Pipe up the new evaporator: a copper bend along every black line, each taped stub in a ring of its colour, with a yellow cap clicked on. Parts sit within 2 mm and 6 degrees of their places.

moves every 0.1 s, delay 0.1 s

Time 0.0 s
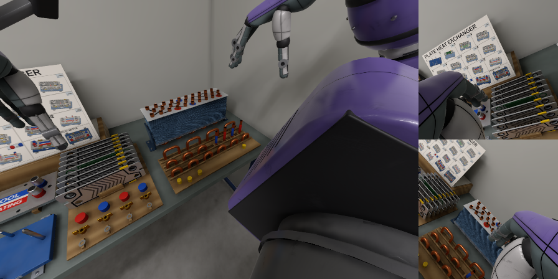C541 R528522334500600500420500560096t515488623i521606624m504606625r487607622e597529311 L433536296500600500579500439096t515512623i521394624m504394625r487393622e413499218 E447542

hold
R500497500 L500497500
R501491499e493499508 L500490500e501493500
R501483499500500501500e491495511 L501481500501500501500e503484499
R501476500501500501500e491487511 L501474500e505477497
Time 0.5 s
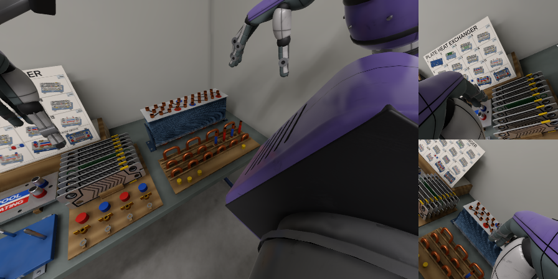C542 R528521334499600500420499560096t515488623i521606624m504606625r487607622e593532314 L433535297499600501579501439096t515512623i521394624m504394625r487393622e413499218 E447542

R501475499e491484510 L501475499e505479497
R500478499e493484507 L501477499e505481498
R500483500500500500500e498486503 L500483499e504483498
R501483500e500485501 L500483500500500501500e505481497
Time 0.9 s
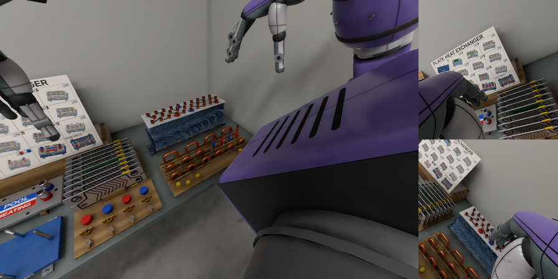C542 R525520336499600501420499560096t515488623i521606624m504606625r487607622e588533319 L431533299499600501579501439096t515512623i521394624m504394625r487393622e413499219 E447542

R500483500e501484500 L500482500e505480496
R500482499e501483500 L501482500e506481496
R500483499e501483499 L500483500e507482496
R500487500e502486499 L500487500e506485495
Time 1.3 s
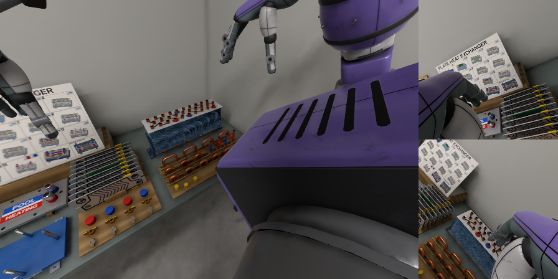C541 R522521338499600501420499560096t515488623i521606624m504606625r487607622e585534322 L427534301498600501579502439096t515512623i521394624m504394625r487393622e412499220 E447542

R500488501e502487499 L500488500e506486495
R499487501e502485499 L499489500500500499500e507486495
R497491502e503486497 L498495501e508487495
R497499502499500499500e501492498 L498502502499500499500
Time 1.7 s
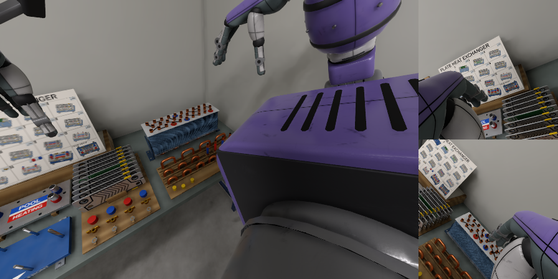C541 R517524343499600501420499561096t515488623i521606624m504606625r487607622e581536325 L422538305499600501579501439096t515512623i521394624m504394625r487393622e410501222 E447542

Re499499500 L498505501
R499502501
L500497500501500500500
hold
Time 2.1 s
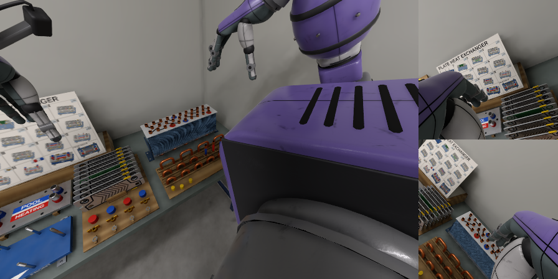C542 R515526344500600500420500561096t515488623i521606624m504606625r487607622e580537326 L421540306500600500579500439096t515512623i521394624m504394625r487393622e410502222 E447542

B501499500
B509495501
B522489503
B536482504
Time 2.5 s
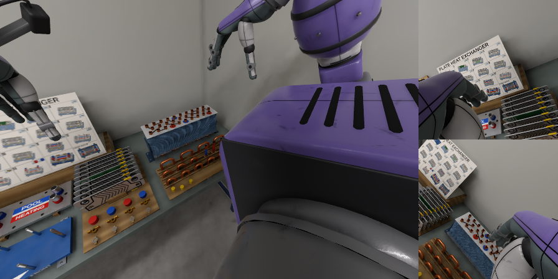C541 R515526344499600500420499561096t515488623i521606624m504606625r487607622e579537328 L420540306500600501579501439096t515512623i521394624m504394625r487393622e409502224 E447542

B545476505
B548474506
B546476506
B538480505
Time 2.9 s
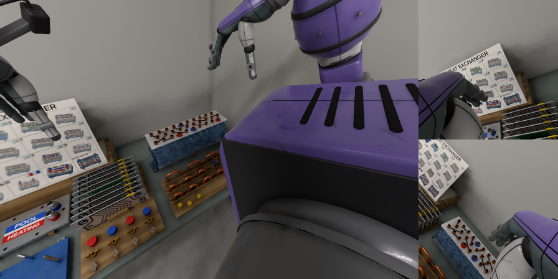C542 R515526344500600500420500561096t515488623i521606624m504606625r487607622e580537325 L421540306500600500579500439096t515512623i521394624m504394625r487393622e410502221 E447542

B526486503
B512494501
L503498496
hold
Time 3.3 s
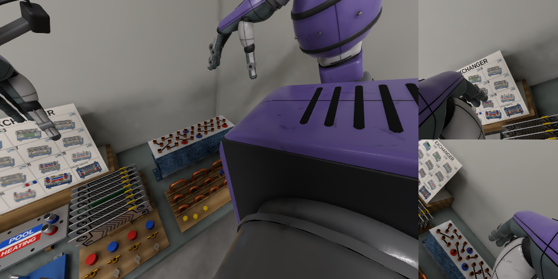C542 R516526344500600499420500561096t515488623i521606624m504606625r487607622e580537325 L421540306500600500579500439096t515512623i521394624m504394625r487393622e410502221 E447542

hold
hold
hold
hold
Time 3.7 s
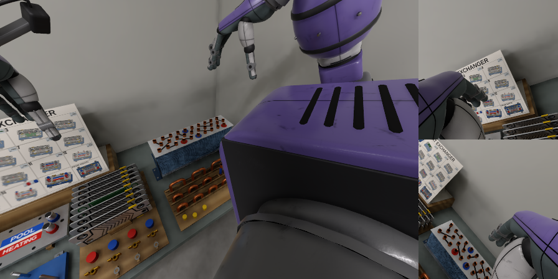C542 R515526344500600500420500561096t515488623i521606624m504606625r487607622e580537326 L421540306500600500579500439096t515512623i521394624m504394625r487393622e410502222 E447542

hold
E501500
E514501
E541503
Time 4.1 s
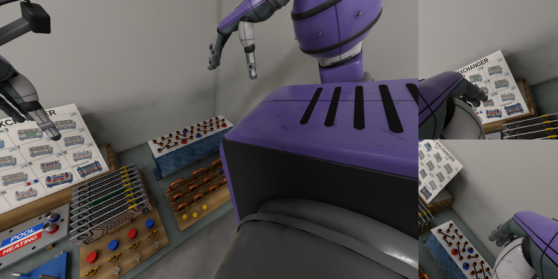C542 R517526343500600500421500562096t515488623i521606624m504606625r487607622e581537325 L422540307500600500579500438096t515512623i521394624m504394625r487393622e410502223 E448542

E571505
E589507
L500500500 E585506
E560505
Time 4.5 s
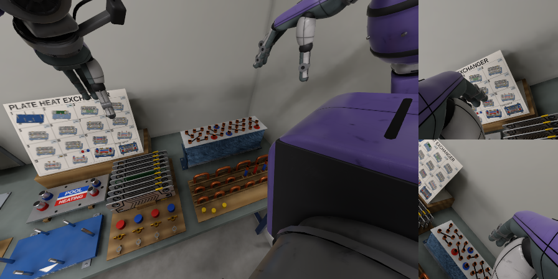C543 R553525333500600500445500583096t515488623i521606624m504606625r487607622e608536295 L452539329500600500555500416096t515512623i521394624m504394625r487393622e413502253 E467544

hold
hold
hold
hold
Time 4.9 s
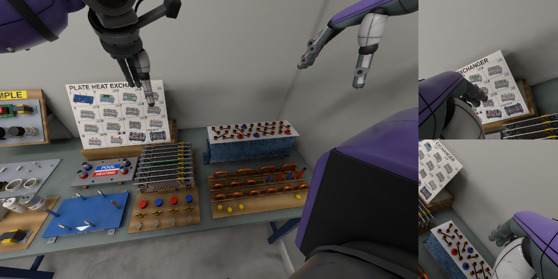C543 R565525327500600500454500589096t515488623i521606624m504606625r487607622e615536283 L463539334500600500545500411096t515512623i521394624m504394625r487393622e417501263 E473544

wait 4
Ri501500500m501500500r500484501
Ri502500500r500456492
Ri502500500m502500500r502438465
Rr503453448
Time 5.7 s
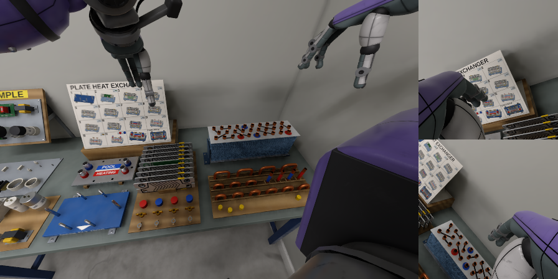C543 R565525327500600500454500589096t515488623i523605624m505606625r488560611e615536283 L463539334500600500545500411096t515512623i521394624m504394625r487393622e417501263 E473544

Rr502480458
hold
Rr500501492
hold
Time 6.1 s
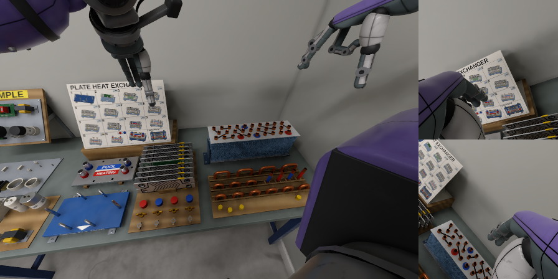C543 R565525327500600500454500589096t515488623i523606624m506606625r490540568e615536283 L463539334500600500545500411096t515512623i521394624m504394625r487393622e417501263 E473544

R500503502500501500500
R501510506499503500500
R501522513498507500500
R501534518498511500500e498521498
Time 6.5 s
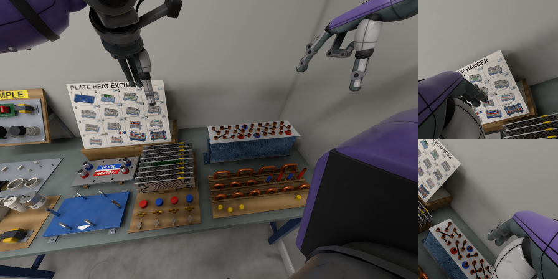C543 R565530330500600498459501591096t515488623i523606624m506606625r490541566e615538282 L463539334500600500545500411096t515512623i521394624m504394625r487393622e417501263 E473544

R501545521498512499500e496530498
R498554522499513499500e495533495
R493559519499513499500e494534493
R488560514500511499500e491536493
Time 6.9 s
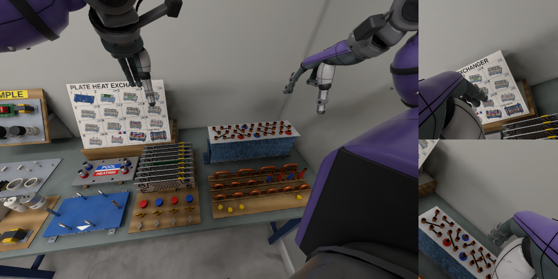C543 R564552338500600495478505597096t515488623i523606624m506606625r490541566e613552280 L463539334500600500545500411096t515512623i521394624m504394625r487393622e417501263 E473544

R483557510502508499500e488537493
R480551506503506499500e488534493
R479542502503504500500e488529493
R481531499502502501500e490522494
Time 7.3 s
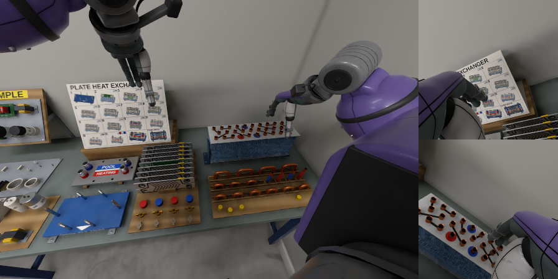C544 R556574341501600498487502599096t515488623i523606624m506606625r490541566e608566278 L463539334500600500545500411096t515512623i521394624m504394625r487393622e417501263 E473544

R485520499502500501500e492515496
R492510499
R497503500
hold
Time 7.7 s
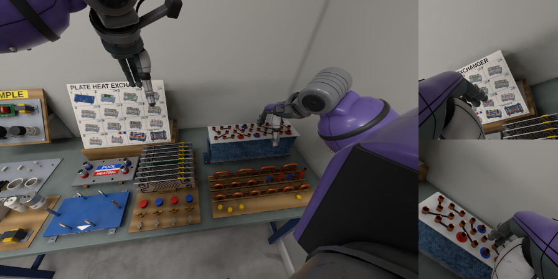C543 R552580341500600500487500599096t515488623i523606624m506606625r490541566e606570277 L463539334500600500545500411096t515512623i521394624m504394625r487393622e417501263 E473544

hold
R501504498t500501500i500495501m500498500 L490500490
R500508495t500507501i500490501m500493500 L480500479
R499513492t500512501i501486501m500488500 L470500470
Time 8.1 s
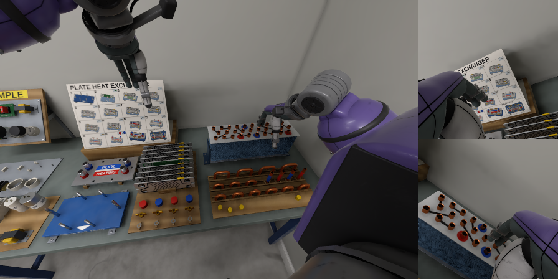C544 R552582340500600500487500599096t515490623i523600625m506604625r490541566e606571275 L459539330500600500545500411096t515512623i521394624m504394625r487393622e412502259 E473544

R499517491t500514501i501488500m500488500 L463500464
R499521489t500512500i500489500m500488500 L461500461
R499523488t500512500i500489500m500488500 L462499461
R499525488t500513500i500488500m500488500 L462500460
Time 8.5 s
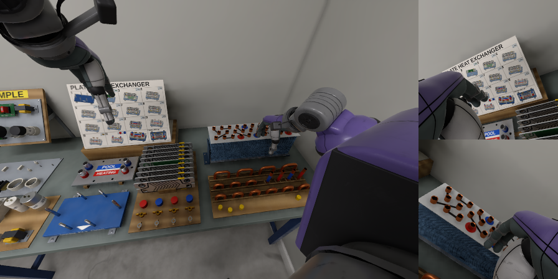C543 R551591336500600500487500599064t515507624i524584626m506588625r490541566e605576267 L443539314500600501545501411096t515512623i521394624m504394625r487393622e397504243 E473544

R499525488t500513500i500489500m500488500 L461500460
R499524488t500511500i500488500m500488500 L462500462
R499524488t500509500i500494500m500488500 L466500466
R499525488t500507500i500495500m500495500 L473500473
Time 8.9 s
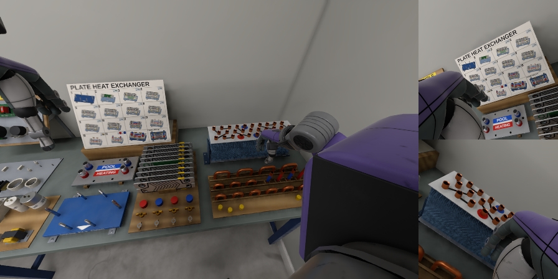C543 R551601331500600500487500599035t515521624i524570626m506572625r490541566e604581257 L427539298500600501545501411096t515512623i521394624m504394625r487393622e387509222 E473544

R499525488t500503500m500496500 L481500481
R500525488t500499500m500499500 L491500491
R500525488t500505499i500496499m500495499r500500499 L497500498
R499525489t500502500i500499500m500499500r500499500
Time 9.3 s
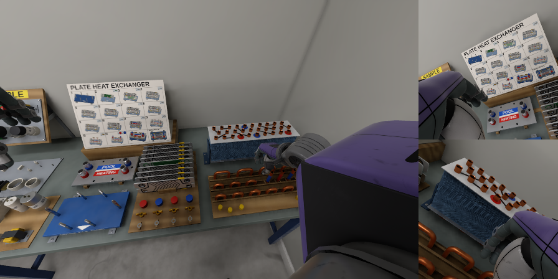C543 R551612326500600500487500599028t515524624i524567625m506568625r490541566e602584247 L422539292500600500545500411096t515512623i521394624m504394625r487393622e384511215 E473544

R499525489t500504499i500498499m500498499
R499524489t500499500i500502500m500501500r500500501
R500524490
R500524492
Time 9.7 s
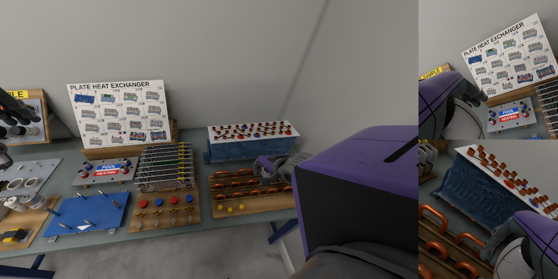C543 R550623321500600500487500599026t515526624i524567625m506567625r490540566e600585238 L422539292500600500545500411096t515512623i521394624m504394625r487393622e385511215 E473544

R499522493
R500519495
R500515497
R500511500
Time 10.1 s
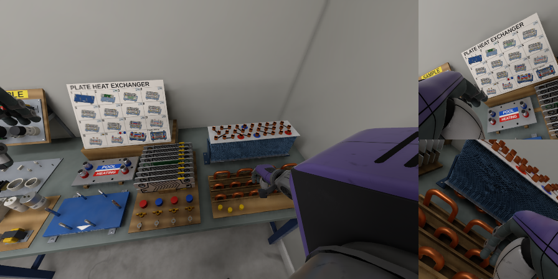C543 R550631319500600500487500599027t515526624i524568625m506567625r490540566e598586233 L422539292500600500545500411096t515512623i521394624m504394625r487393622e384511215 E473544

R500508500
R500504500
hold
hold
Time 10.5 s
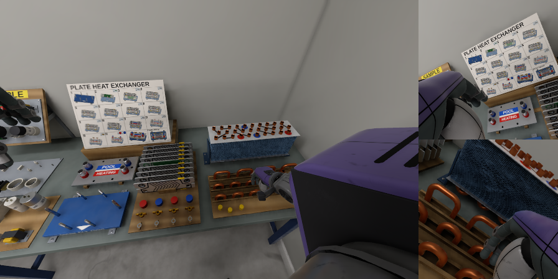C543 R550633319500600500487500599027t515526624i524568625m506567625r490540566e597587233 L422539292500600500545500411096t515512623i521394624m504394625r487393622e385511215 E473544

R500512500499500501500t500504500i500496500m500496500
R500522501
R500518501t500504500i500496500m500496500
R500507500t500503500i500496500m500496500
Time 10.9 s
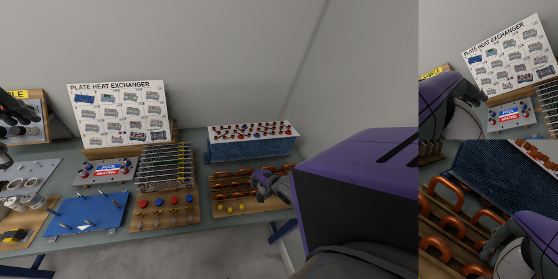C543 R550640319499600499487501599019t515529624i524564625m506564625r490540566e596588232 L422539292500600500545500411096t515512623i521394624m504394625r487393622e384511215 E473544

Rt500503500i500496500m500496500
Rt500503500i500496500m500496500
R500500500t500503500i500496500m500496500
Rt500503500i500496500m500496500
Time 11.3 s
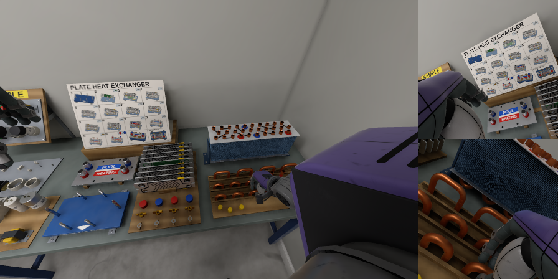C543 R550640319499600499487501599011t515533624i524559625m506559625r490540566e596588232 L422539292500600500545500411096t515512623i521394624m504394625r487393622e384511215 E473544

Rt500504500i500495500m500495500
Rt500501500i500499500m500499500
Rt500505498i499498499m500498499r500500499
Rt501510496i499497498m500497497r500500497
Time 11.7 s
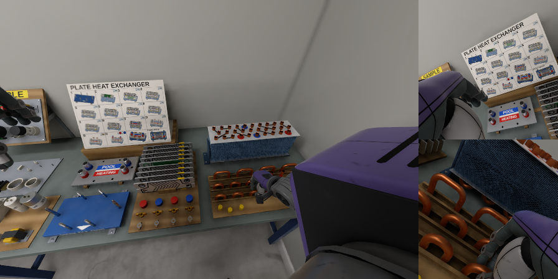C543 R550640319499600499487501599010t515533624i524558626m506558626r490540566e596588232 L422539292500600500545500411096t515512623i521394624m504394625r487393622e385511215 E473544

R500499500t501511496i499496498m500496497
R500489502t501510497i499495498m500495497r500500497
R501476505500498500500m500495498r500500497
R501466514500492500500e522485526
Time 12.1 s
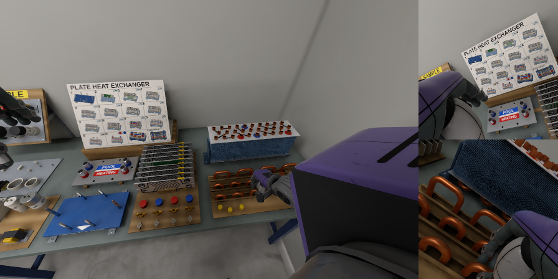C543 R550635320499600499486501599008t515534624i524558625m507558625r490540562e597587234 L422539292500600500545500411096t515512623i521394624m504394625r487393622e385511215 E473544

R501461523500486500500r500500497 Le500497498
R501461528499483500500
R501463529499483500500r500501497
R501466529500483500500
